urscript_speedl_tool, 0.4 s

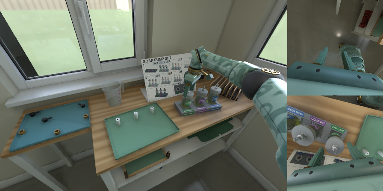R 266 404 573, -2 100 -1, -67 -1 -74, 74. L -496 327 34, -1 100 0, 91 1 40, 46. Base. Head -24 37. Camera 553, 0 60 80, 100 0 0

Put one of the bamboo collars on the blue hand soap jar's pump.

speedl(in_tool([-0.043, 0.060, -0.084, -0.01, 0.01, -1.08]), a=5) # right
rq_move(83) # right
speedl(in_tool([0.000, 0.000, 0.000, 0.00, 0.00, 0.00]), a=5) # left
rq_move(149) # left
set_base([0.000, 0.000, 0.000])
set_head([0.00, 0.00])
